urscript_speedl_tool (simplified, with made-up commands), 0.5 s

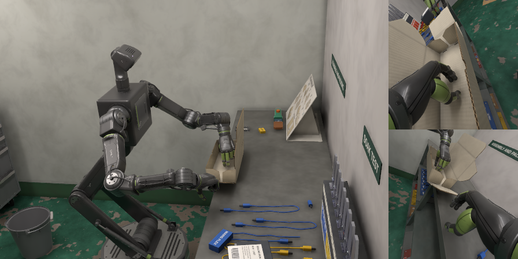R -8 926 1438, 17 96 22, 63 -28 73, 44, tips 15 18 124, 24 76 125, 6 77 125, -10 41 66, -21 39 60. L 88 974 1792, 6 100 3, -4 -3 100, 29, tips 15 -24 124, 23 -67 124, 7 -70 125, -10 -40 67, -22 -39 59. Base. Camera 992, -3 40 92, 100 7 0

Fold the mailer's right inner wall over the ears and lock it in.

right: speedl(in_tool([0.000, -0.007, 0.027, 0.00, 0.00, 0.00]), a=5)
right: rq_move(140)
right: set_thumb([0.000, 0.000, 0.000])
right: set_index([0.000, 0.000, 0.000])
right: set_middle([0.000, 0.000, 0.000])
right: set_ring([0.000, 0.000, 0.000])
right: set_little([0.000, 0.000, 0.000])
left: speedl(in_tool([0.000, 0.000, 0.000, 0.00, 0.00, 0.00]), a=5)
left: rq_move(139)
left: set_thumb([0.000, 0.000, 0.000])
left: set_index([0.000, 0.000, 0.000])
left: set_middle([0.000, 0.000, 0.000])
left: set_ring([0.000, 0.000, 0.000])
left: set_little([0.000, 0.000, 0.000])
set_base([0.000, 0.000, 0.000])
